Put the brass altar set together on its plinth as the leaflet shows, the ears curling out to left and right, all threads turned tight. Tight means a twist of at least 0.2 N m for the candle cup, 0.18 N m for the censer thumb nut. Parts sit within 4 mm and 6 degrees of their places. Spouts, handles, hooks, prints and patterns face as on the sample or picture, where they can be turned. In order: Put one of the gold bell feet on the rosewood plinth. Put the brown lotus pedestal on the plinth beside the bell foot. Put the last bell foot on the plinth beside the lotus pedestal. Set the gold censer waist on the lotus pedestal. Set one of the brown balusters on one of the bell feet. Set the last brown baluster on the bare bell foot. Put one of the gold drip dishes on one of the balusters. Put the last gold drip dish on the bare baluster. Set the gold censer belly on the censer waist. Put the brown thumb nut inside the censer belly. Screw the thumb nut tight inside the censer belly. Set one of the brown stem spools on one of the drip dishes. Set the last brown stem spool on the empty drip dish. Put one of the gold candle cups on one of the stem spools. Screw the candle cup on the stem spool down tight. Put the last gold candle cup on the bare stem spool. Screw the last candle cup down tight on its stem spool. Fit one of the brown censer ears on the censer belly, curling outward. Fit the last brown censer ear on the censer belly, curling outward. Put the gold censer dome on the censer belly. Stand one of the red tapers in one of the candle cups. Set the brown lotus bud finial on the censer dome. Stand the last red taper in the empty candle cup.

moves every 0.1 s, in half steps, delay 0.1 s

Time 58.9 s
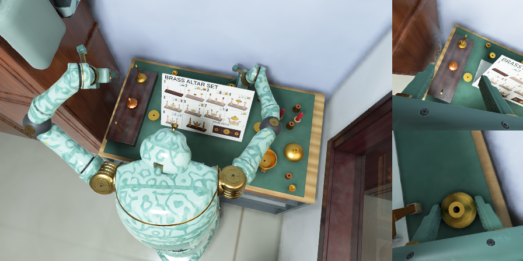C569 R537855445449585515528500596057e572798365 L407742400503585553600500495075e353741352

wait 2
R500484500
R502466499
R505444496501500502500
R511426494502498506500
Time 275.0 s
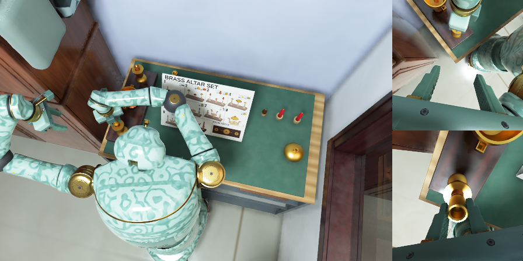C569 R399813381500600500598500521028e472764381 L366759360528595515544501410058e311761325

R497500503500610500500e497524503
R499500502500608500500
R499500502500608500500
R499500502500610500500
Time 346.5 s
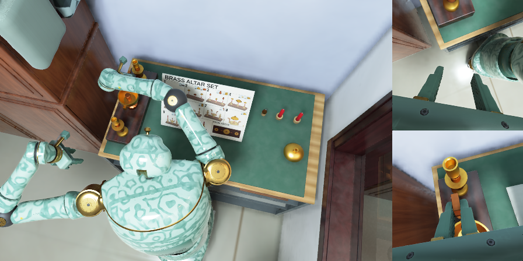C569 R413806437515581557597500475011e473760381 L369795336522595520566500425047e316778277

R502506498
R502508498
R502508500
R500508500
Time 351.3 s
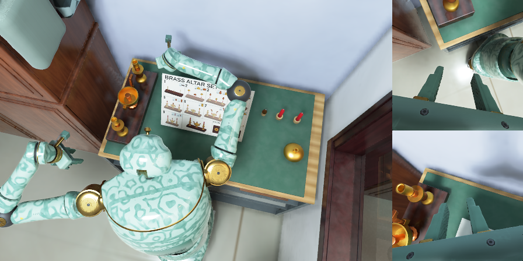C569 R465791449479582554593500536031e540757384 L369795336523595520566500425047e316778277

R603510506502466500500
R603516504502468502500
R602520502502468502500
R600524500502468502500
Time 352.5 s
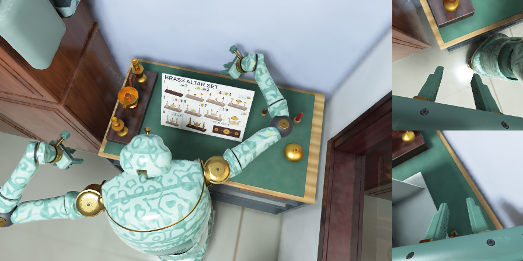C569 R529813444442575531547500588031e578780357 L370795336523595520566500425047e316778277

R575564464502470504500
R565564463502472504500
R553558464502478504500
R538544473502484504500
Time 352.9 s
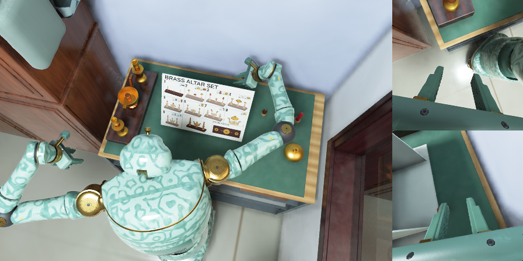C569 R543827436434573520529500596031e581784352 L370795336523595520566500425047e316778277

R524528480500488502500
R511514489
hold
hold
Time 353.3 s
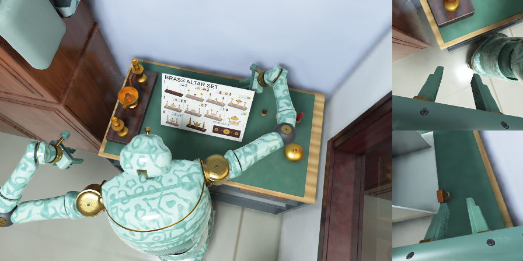C569 R547831434433572517524500597031e581784352 L370795336522595520566500425047e316778277

hold
R491502489
R482506477
R478510470
R471514468
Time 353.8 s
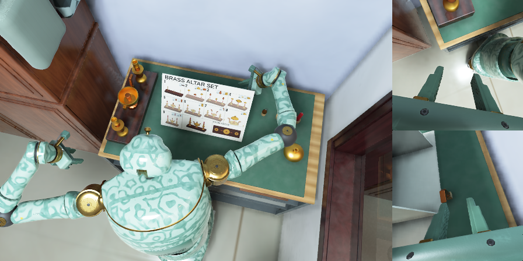C569 R545832432433572517524500597031e582785350 L370795336522595520566500425047e316778277

R468522478500498500500
R465526491
R466526501
R470524504
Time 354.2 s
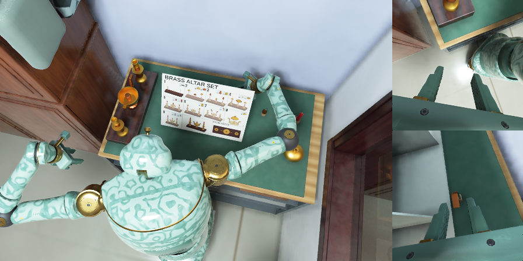C569 R537837427433572516523500597031e583785347 L370795336522595520566500425047e316778277

R476520504
R482514503
R486512503
R486510501
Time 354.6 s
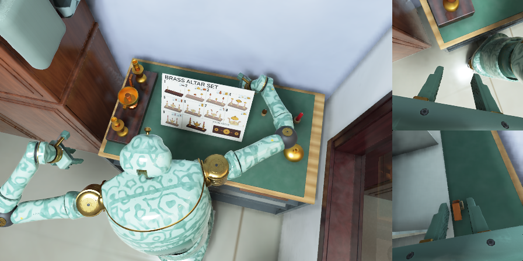C569 R533841428433572516523500597031e582786349 L370795336522595520566500425047e316778277

R492504501
R498500500
hold
hold
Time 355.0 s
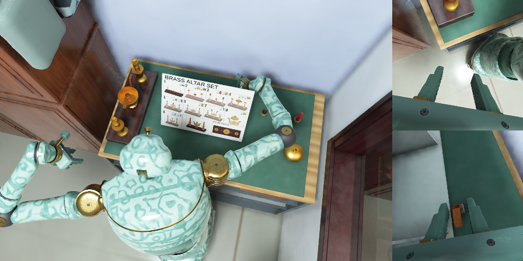C569 R531843429433572516523500597031e582787350 L370795336522595520566500425047e316778277

R500498500500500500469
hold
hold
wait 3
R500486498
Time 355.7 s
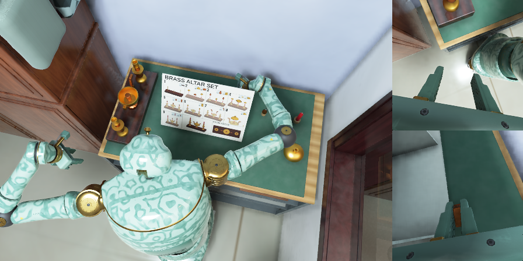C569 R531843429433572516523500597011e582787350 L370795336522595520566500425047e316778277

R500470500
R502458502502502500500
R505450508502504502500
R510434519500508504500
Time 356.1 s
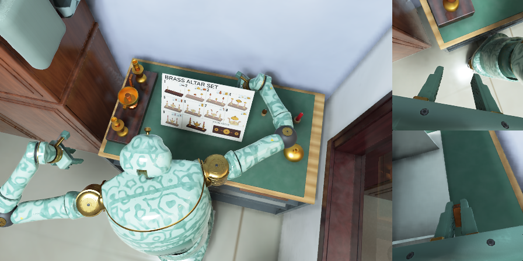C569 R531836429433572518524499597011e583785349 L370795336522595520566500425047e316778277

R511420533500512504500e497482510
R501412544500518504500
R490408549502522502500
R474410546502524500500
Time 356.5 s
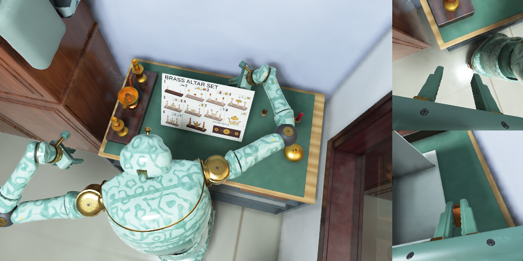C569 R532819437433570525535500594011e581781352 L370795336522595520566500425047e316778277

R455414542500524500500
R439422537500526500500
R428428530500526500500
R422434522500526500500
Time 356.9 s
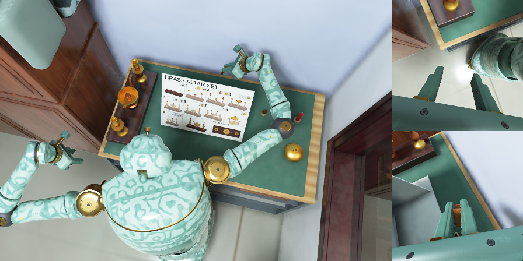C569 R523803445438571535549500587011e578778357 L370795336522595520566500425047e316778277

R417440517500526500500e474466530
R413446511500526500500
R410450505500526498500
R408458499498528498500
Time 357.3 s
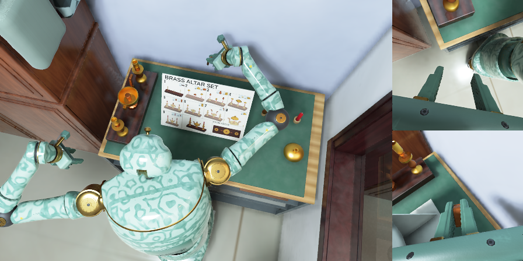C569 R505790449447571546565500576011e572771365 L370795336522595520566500425047e316778277

R405464495498528500500
R403472490500528500500
R403476486500528500500
R402484482500526500500e434456533
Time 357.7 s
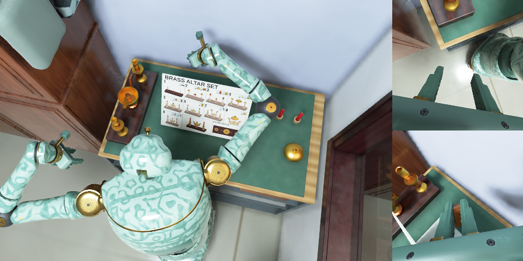C569 R482782448460572556581500559011e558761376 L370795336522595520566500425047e316778277

R402490478500526502500
R403498472500528500500
R405506467498528500500
R407512465498528500500
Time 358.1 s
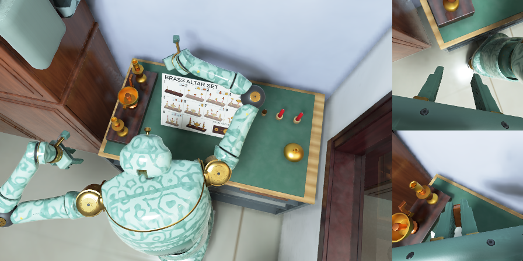C569 R461781443472573563591500541011e540752382 L370795336522595520566500425047e316778277

R409516461500528500500
R412522457500526500500
R416528452498526500500
R420532450498526500500
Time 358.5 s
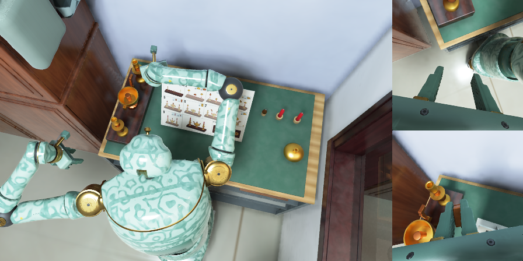C569 R441785434486573567598500522011e517747385 L369795336522595520566500425047e316778277

R419534446498526500500
R423536444498526502500
R427540442498528500500
R431542439498528500500
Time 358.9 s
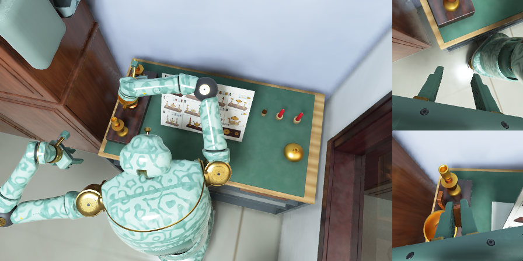C569 R426792424497574567600500504011e500746384 L369795336522595520566500425047e316778277

R433542437498526500500
R439540439496522500500
R450534446496520502500
R465526459498516502500
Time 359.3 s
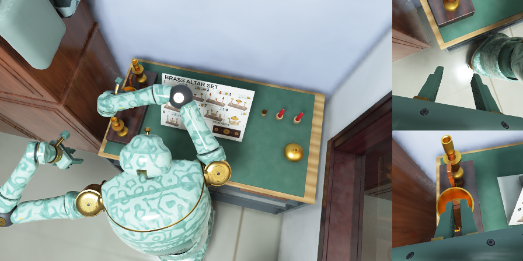C569 R411801411511576565599500484011e477750378 L369795336522595520566500425047e316778277

R478518474498510500500
R489508487
hold
hold
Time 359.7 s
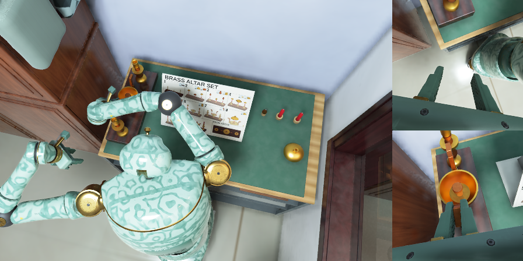C569 R405806405516577562597500475011e468752374 L369795336522595520566500425047e316778277

hold
R500500498500502500500
R502504498
R502508500
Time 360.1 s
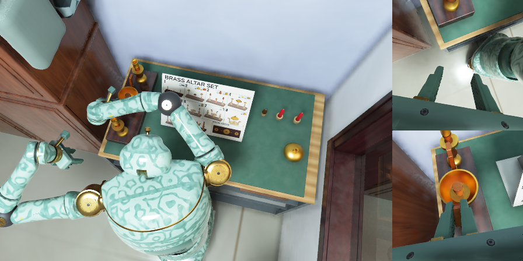C569 R405806405516577562597500475011e468753374 L369795336522595520566500425047e316778277

R502508500
R502508500
R500508500
R500510500
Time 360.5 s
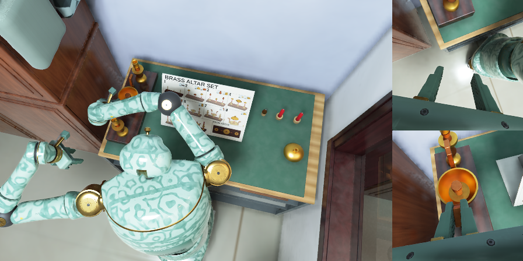C569 R405808405516577562597500475011e468754374 L369795336523595520566500425047e316778277

R500510498
R502508498
R502508498
R502508500
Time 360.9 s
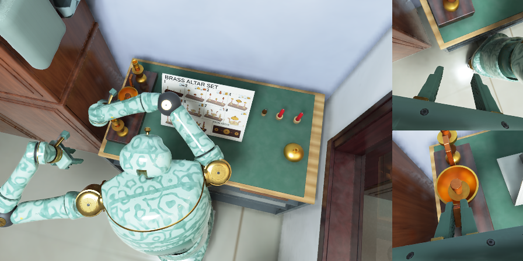C569 R405811405516577562597500475011e468755375 L369795336523595520566500425047e316778277

R500510500
R500508500
R500508498
R500508498
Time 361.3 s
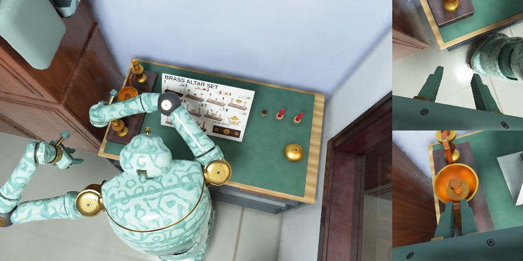C569 R406813405516577562597500475011e468756375 L369795336522595520566500425047e316778277

R500508500
R500506500
hold
hold
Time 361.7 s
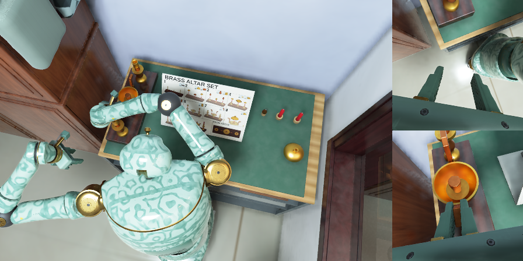C569 R406814405516577562597500475011e467757375 L370795336522595520566500425047e316778277

R500502500500500500520
hold
hold
hold
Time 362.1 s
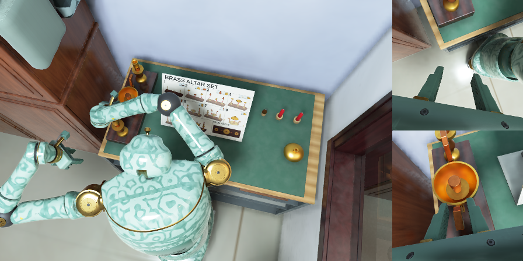C569 R405815405517576562597500475031e467757375 L369795336523595520566500425047e316778277

hold
R500498498
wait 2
R500482498500500502509
R502464500
R506452500
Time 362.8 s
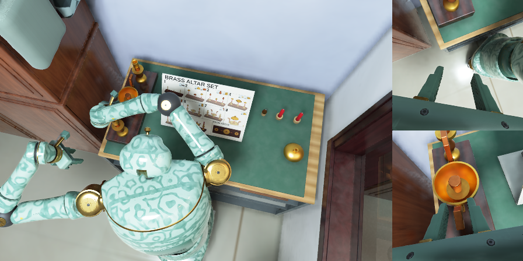C569 R405813405516577562597500475040e467757375 L369795336523595520566500425047e316778277

R512450499500498500500
R536458499496494500500
R564468501492492501500
R589476503488490503500
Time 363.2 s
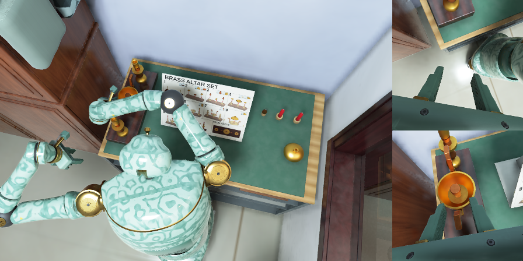C569 R409804405514577562597500477040e473750376 L369795336523595520566500425047e316778277

R600480500488488503500
R606484500488486501500
R608484499486486501500
R608486497486486499500
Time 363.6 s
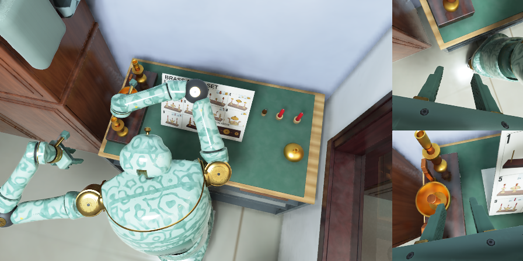C569 R429799405507582556599501486040e497745383 L369795336523595520566500425047e316778277

R608488495486486499500
R610490493486486499500
R610490493486486499500
R610490491486486499500
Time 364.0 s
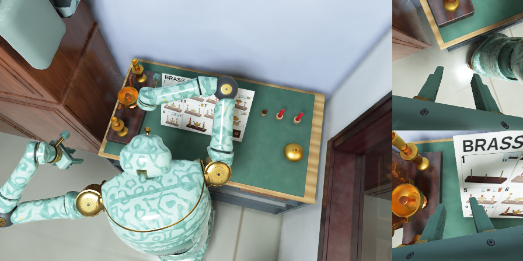C569 R452796405501587548600501497040e524746384 L369795336523595520566500425047e316778277

R609492489486486499500
R609494487488486497500
R609496485488484497500
R609498483488484497500
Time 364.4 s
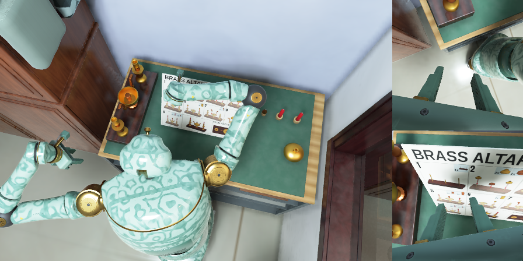C569 R479794402496592539600501510040e556752373 L370795336523595520566500425047e316778277

R609500481488486497500
R609502477490486497500
R608504475492486497500
R608508471492486497500
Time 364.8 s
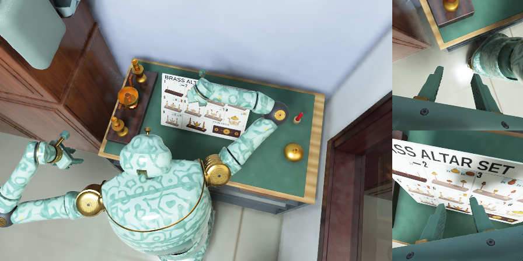C569 R499794399493594532598501520040e571760362 L369795336523595520566500425047e316778277

R608512469492486497500
R606516468494486496500
R604520466494486496500
R603522462494486496500
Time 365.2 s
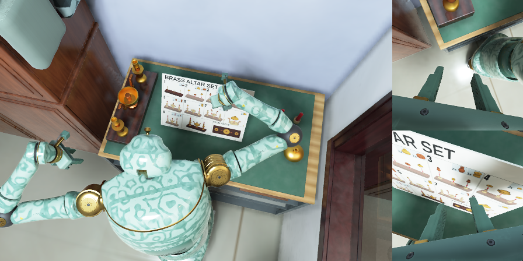C569 R522796393491596527595501530040e584774344 L370795336523595520566500425047e316778277

R601526460496486496500
R599530458498486498500
R597532456498486498500
R597536456500486498500e502536394
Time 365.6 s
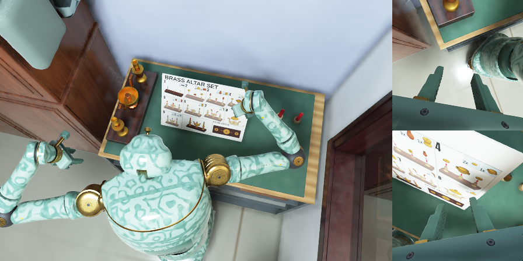C569 R544802385488596524591501541040e589790326 L370795336523595520566500425047e316778277

R595540454500486498500e495520390
R593540453500488498500e488518399
R591542455502488500500e483518411
R591544455502486500500e480518419
